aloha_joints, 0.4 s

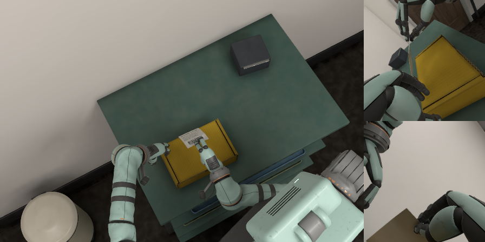R joints 5 5 -47 109 -65 -79 98, 438 -83 963, 82 -27 -50, 47 -15 87, 0, tips 13 34 103, 17 41 105, 3 41 105. L joints 60 29 -54 71 112 -77 -32, 507 30 897, 0 0 -100, 6 100 0, 36, tips 13 -15 105, 18 -63 105, 3 -63 105. Torso joints 303. Base. Camera 55 253 2469, 29 -22 -93, -70 -72 -5
[1.046, 0.505, -0.942, 1.234, 1.949, -1.336, -0.567, 0.44, 0.013, -0.015, 0.105, 0.018, -0.063, 0.105, 0.003, -0.063, 0.105, 0.085, 0.093, -0.817, 1.899, -1.130, -1.371, 1.716, 0.00, 0.013, 0.034, 0.103, 0.017, 0.041, 0.105, 0.003, 0.041, 0.105, 0.303, 0.000, 0.000, 0.000]

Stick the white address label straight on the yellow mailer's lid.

[1.046, 0.504, -0.942, 1.234, 1.949, -1.336, -0.566, 0.44, 0.013, -0.015, 0.105, 0.018, -0.064, 0.105, 0.003, -0.063, 0.106, 0.082, 0.098, -0.815, 1.901, -1.129, -1.367, 1.719, 0.00, 0.017, 0.062, 0.087, 0.015, 0.020, 0.093, 0.005, 0.031, 0.098, 0.303, 0.000, 0.000, 0.000]
